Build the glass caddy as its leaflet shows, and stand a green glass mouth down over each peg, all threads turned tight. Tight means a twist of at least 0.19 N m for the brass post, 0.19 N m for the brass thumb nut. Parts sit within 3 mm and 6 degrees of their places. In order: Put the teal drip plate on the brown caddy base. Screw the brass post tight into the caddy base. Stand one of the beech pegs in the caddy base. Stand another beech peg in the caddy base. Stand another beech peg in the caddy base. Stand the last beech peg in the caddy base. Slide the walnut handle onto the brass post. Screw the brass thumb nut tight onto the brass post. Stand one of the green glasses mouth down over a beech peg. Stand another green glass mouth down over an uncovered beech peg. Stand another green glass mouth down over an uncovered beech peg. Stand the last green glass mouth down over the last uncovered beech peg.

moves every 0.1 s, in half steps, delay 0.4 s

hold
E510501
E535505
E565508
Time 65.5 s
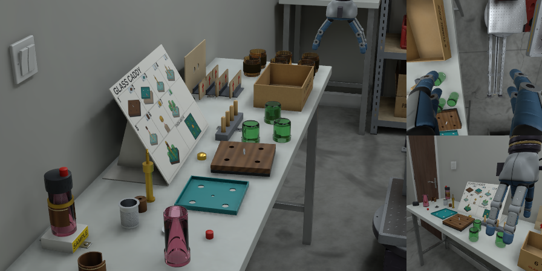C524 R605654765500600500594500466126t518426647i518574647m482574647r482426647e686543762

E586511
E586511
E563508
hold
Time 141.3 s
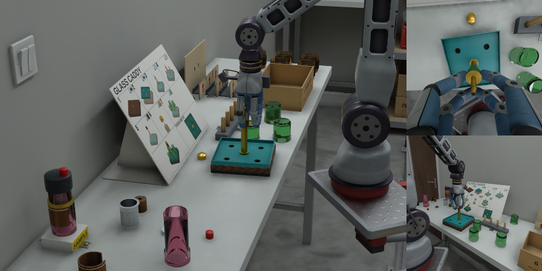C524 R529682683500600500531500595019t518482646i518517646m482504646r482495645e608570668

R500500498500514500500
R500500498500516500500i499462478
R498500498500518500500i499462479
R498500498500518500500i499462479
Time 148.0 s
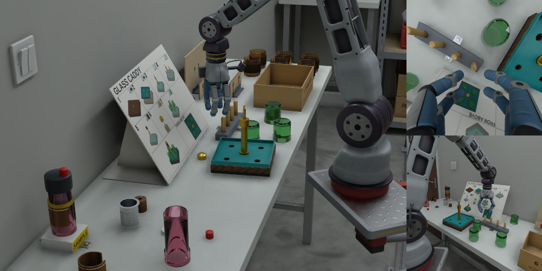C524 R507690727500600500527500404036t519474646i518526646m482526646r482475646e576576686

R504510499t500503500i500497500m500497500r500503500
R507524496t500504500i500496500m500496500r500504500
R505532497t500504500i500496500
R502532500i500495499m500496499r500505499
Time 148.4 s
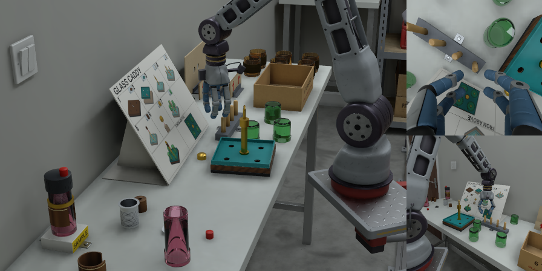C524 R506691727500600500529500404036t519474646i518526646m482526646r482475646e574576687

R500520500t500510497i500485495m500485495r500515495
Rt500501501i500499501m500499501r500500501
R500500500t500505499i500494499m500494499r500506499
Rt500496502i500507503m500507503r500493503
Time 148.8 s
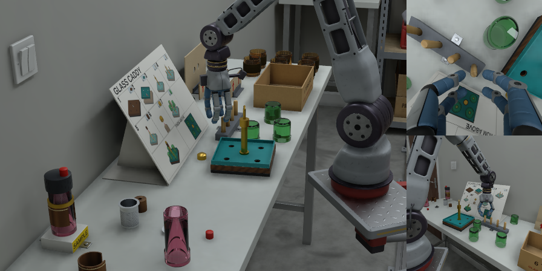C524 R507696727500600500529500404028t519478646i518522646m482522646r482478646e573577687

Rr500495501
hold
Rt500502500i500498500m500498500r500502500
Rt500506500i500494500m500495500r500507500
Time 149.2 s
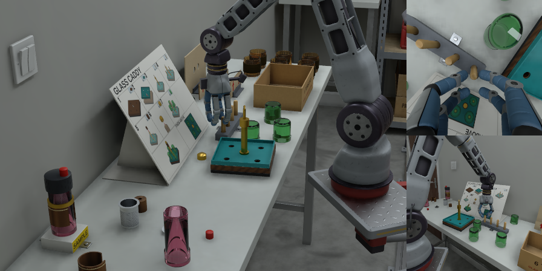C524 R507698727500600500529500404017t519483646i518516645m482515645r482485645e572577688

Ri500495500m500495500r500510500
Rt500505500i500495500m500495500r500505500
Rt500505500i500495500m500495500r500505500
Ri500495500m500495500
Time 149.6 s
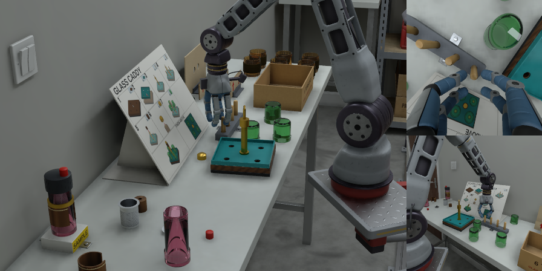C524 R508698727500600500529500404022t519481647i518519647m482519647r482481646e572577688

Rt500510496i500486494m500487494r500514494
Rt500517491i500474486m500477487r500524487
R500496500t500518490m500479488r500522487
R500480500t500514492i500479489m500486492r500514492
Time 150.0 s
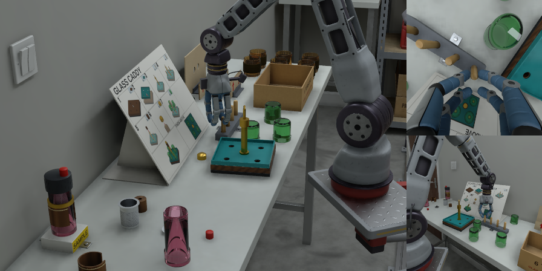C524 R508698727500600500529500404011t519487647i518514647m482513647r482489647e572577688

R499462494500502502500t500513493i500480490m500487493r500513493
R501452473500506502500
R502452449500512500500t500516492i500477488m500484491r500517491
R501458424500520498500t500518491i500475487m500481490r500519489
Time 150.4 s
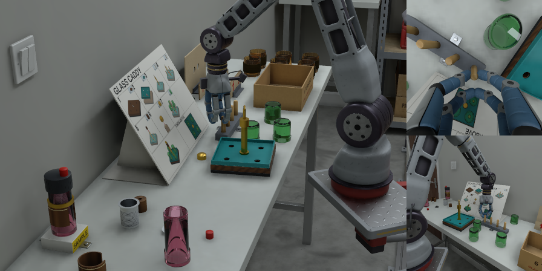C524 R508697727500600500529500404008t519489646i518512646m482506643r482496643e572577688

R500462408500526498500t500519491i500474486m500481489
R500466400500528500500
R500472400500530500500
R500478400498530500500
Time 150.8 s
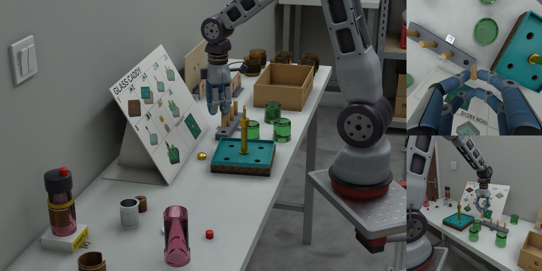C524 R508687719500600500522500403008t519488646i518512646m482506643r482496643e578574683

R501486404498528500500
R501498414498524500500
R500510429498520500500
R500526447498514500500t500518491i500475486m500482490
